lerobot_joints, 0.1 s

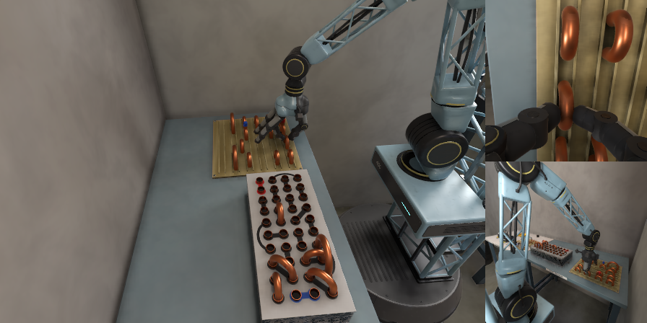R joints 8 5 -14 128 4 43 -26, 496 -169 53, 7 0 -100, 100 1 7, 9, tips 0 -17 175, 30 113 166, 0 16 178, -30 110 169. Torso joints 287. Base. Camera 684 685 694, -1 -75 -66, -100 6 -5
{"j1.pos": 8.4, "j2.pos": 5.0, "j3.pos": -14.3, "j4.pos": 128.3, "j5.pos": 3.9, "j6.pos": 43.4, "j7.pos": -26.2, "grip.pos": 6, "thumb_x.pos": 0.0, "thumb_y.pos": -17.1, "thumb_z.pos": 175.3, "index_x.pos": 30.3, "index_y.pos": 113.3, "index_z.pos": 165.8, "middle_x.pos": 0.0, "middle_y.pos": 15.6, "middle_z.pos": 177.7, "ring_x.pos": -30.3, "ring_y.pos": 110.1, "ring_z.pos": 168.9, "t1.pos": 287.4, "forward.pos": 0.0, "left.pos": 0.0, "turn_left.pos": 0.0}

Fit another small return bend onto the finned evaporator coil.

{"j1.pos": 7.8, "j2.pos": 2.6, "j3.pos": -14.0, "j4.pos": 126.7, "j5.pos": 2.8, "j6.pos": 47.2, "j7.pos": -24.4, "grip.pos": 0, "thumb_x.pos": 0.0, "thumb_y.pos": -4.5, "thumb_z.pos": 169.7, "index_x.pos": 30.3, "index_y.pos": 105.3, "index_z.pos": 170.8, "middle_x.pos": 0.0, "middle_y.pos": -5.4, "middle_z.pos": 168.7, "ring_x.pos": -30.3, "ring_y.pos": 108.1, "ring_z.pos": 169.9, "t1.pos": 287.6, "forward.pos": 0.0, "left.pos": 0.0, "turn_left.pos": 0.0}
